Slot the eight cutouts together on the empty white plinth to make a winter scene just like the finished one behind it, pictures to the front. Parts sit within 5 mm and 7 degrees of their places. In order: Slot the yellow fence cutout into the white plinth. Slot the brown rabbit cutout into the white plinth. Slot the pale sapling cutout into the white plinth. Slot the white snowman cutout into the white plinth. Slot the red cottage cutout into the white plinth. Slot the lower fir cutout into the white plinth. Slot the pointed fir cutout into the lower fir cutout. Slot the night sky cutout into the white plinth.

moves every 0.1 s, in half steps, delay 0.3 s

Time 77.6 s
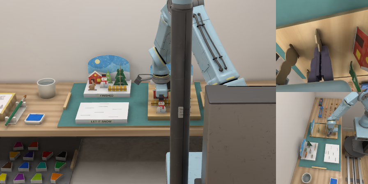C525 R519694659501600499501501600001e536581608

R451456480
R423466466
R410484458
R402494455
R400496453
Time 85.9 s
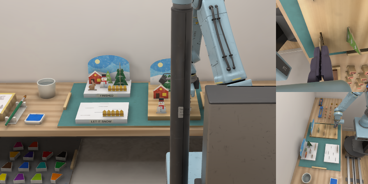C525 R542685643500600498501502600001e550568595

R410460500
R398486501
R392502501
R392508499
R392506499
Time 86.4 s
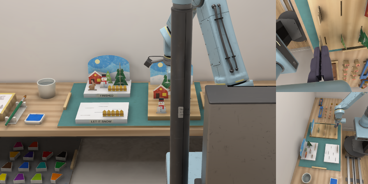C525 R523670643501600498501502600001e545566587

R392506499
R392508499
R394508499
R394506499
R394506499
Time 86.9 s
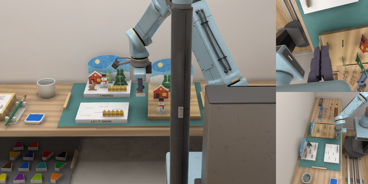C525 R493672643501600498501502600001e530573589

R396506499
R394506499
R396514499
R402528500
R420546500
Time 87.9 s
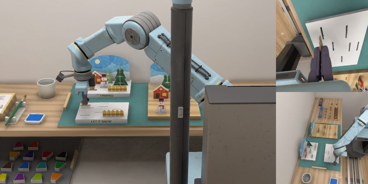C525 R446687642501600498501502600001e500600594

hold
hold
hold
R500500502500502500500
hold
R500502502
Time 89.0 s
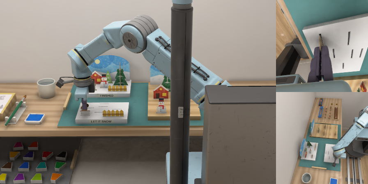C525 R446690642501600499502501600001e499601595

R500510500
R500510500
hold
hold
hold
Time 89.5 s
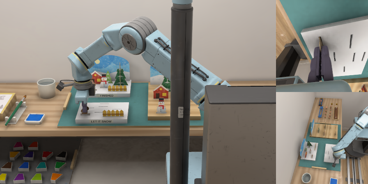C525 R446693642501600499502501600001e499603595

R500500500500500500510
R500500500500500500509
hold
hold
R500494502
R500484506
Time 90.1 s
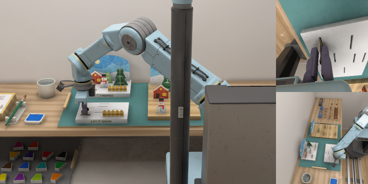C525 R446694642501600499502501600014e498603595

R502462506e514484505
R502436504
R522430505
R556444511
R587464516
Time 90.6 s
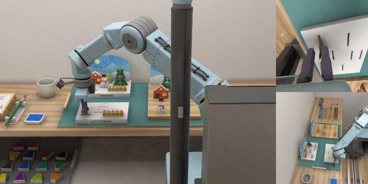C525 R446688643501600499502501600015e501600596

R599480517
R603490515
R607494517
R607494517
R605494517
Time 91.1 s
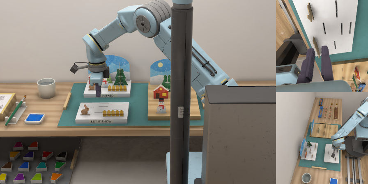C525 R465676647500600499502501600015e515585595

R607492517
R605492517
R603494517
R605494517
R607494517
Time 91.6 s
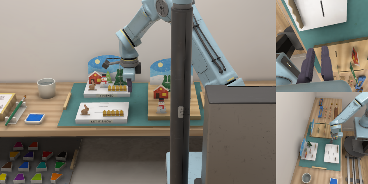C525 R495674652500600499502501600015e531575595

R605492517
R605492519
R605494517
R591506514
R570528511
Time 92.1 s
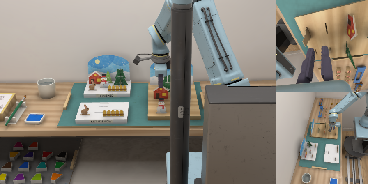C525 R524673656500600498502502600015e545570596

R542538508
R518534503
R504520500
hold
R498502500
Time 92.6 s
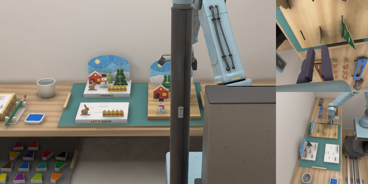C525 R543678659500600498502502600015e550571601

hold
hold
R500512498500498500500
R500526494
R498538496
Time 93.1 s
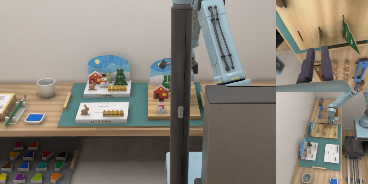C525 R543680659500600498502502600015e550572602

R498544496
R500538498
R500524496
R500512496
hold
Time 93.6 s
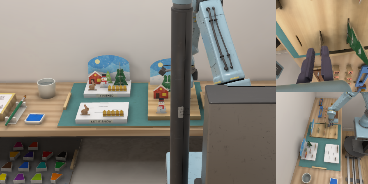C525 R542689658500600498501502600015e548576607

hold
hold
R500500502502500498485
hold
R500500500500500500500
hold
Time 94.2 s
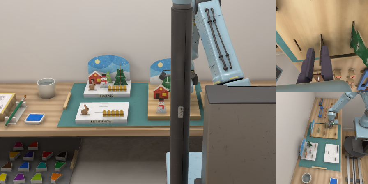C525 R543691658500600499501501600015e548576608

hold
hold
R500494500
R500486500
R500474498
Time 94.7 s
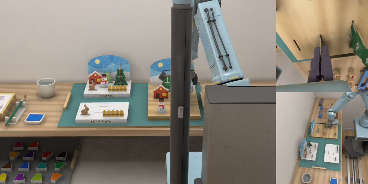C525 R543691658501600499501501600001e548576608

R500464498
R484458499
R456454502
R428466503e479496483
R408484504
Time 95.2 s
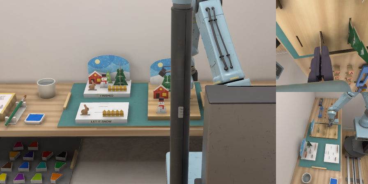C525 R543686658501600499501501600001e549574604

R400498505
R394500503
R394500503
R396500505
R394500505
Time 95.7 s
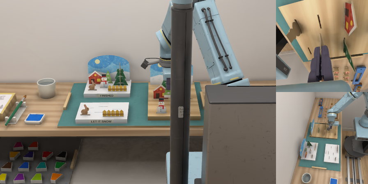C525 R523679659501600499501501600001e541574600

R398500503500500502500
R396500503
R396500505
R396500503
R396500503
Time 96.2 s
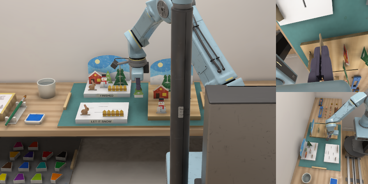C525 R491678660501600499501501600001e523584601

R410512504
R436532503
R464540502
R486534501
R498522500
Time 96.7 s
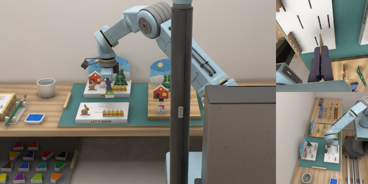C525 R464680661501600499501501600001e509597603

hold
hold
R502500500
hold
hold
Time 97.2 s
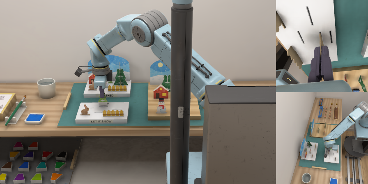C525 R461687661501600499501501600001e507600605

R502502498500500498500
R502502498500500496500
R500504498
R500506500
R500510500
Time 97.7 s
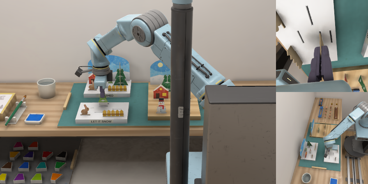C525 R462687661501600499501501600001e507600604

R500512500
R500514500
R500516500
R500518500
R500510500
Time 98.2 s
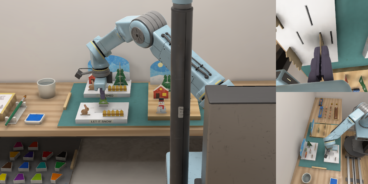C525 R462688661502600499501501600001e506601605

hold
R500502500500500500500
hold
hold
R500502500500500500510
R500502500500500500509
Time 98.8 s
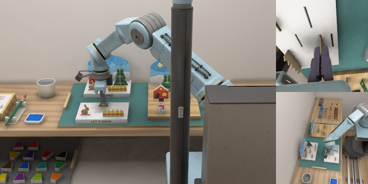C525 R462691661502600499501501600001e506602605

hold
hold
R500492502
R500482504
R500464506
R502440506
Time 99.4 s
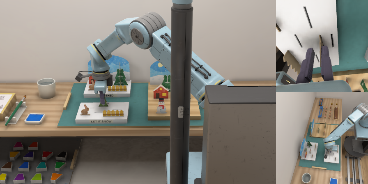C525 R462691660502600499501501600016e506602605

R516430499
R543434488
R571454479
R591476472
R597490470
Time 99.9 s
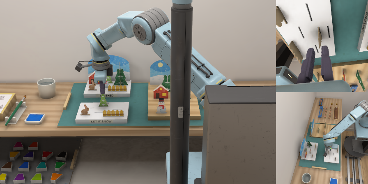C525 R464678661502600499501501600015e511593602

R600494469e563444479
R602494469
R604494469
R599494471500500502500
R599496470
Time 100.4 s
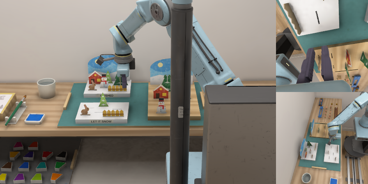C525 R486672654502600499501501600015e524579596

R587506474498500500500
R563528481
R537538490
R516534495
R502520498
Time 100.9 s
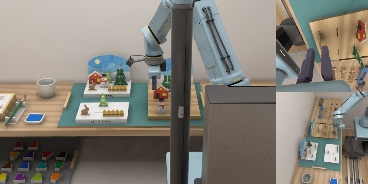C525 R515673646500600499501501600015e541568590

R500508500
R500502500
hold
hold
R498512500
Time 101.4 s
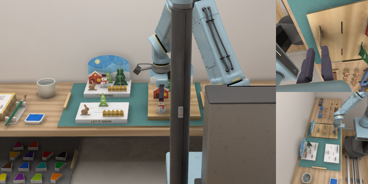C525 R519679644501600499501501600015e540570592

R498524500
R500536498
R500540496
R500536496
R500522498
R500510498
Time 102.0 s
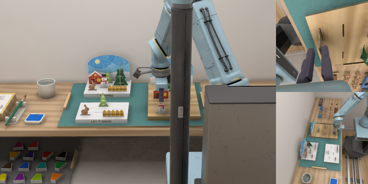C525 R519685644501600499501501600015e537573596

hold
hold
R500500500
R500500500500500500485
hold
